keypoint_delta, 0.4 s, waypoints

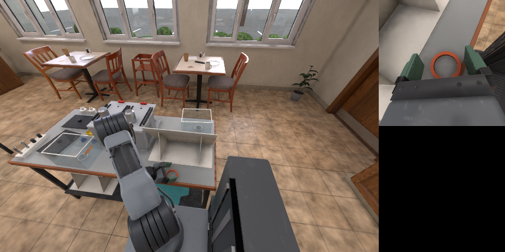R -105 748 409, 82 46 34, 38 1 -92, 88. Base. Head -83 43. Camera 1529, 0 68 73, 100 0 0

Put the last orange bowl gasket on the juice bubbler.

R500516499499503499499502499 B500500500
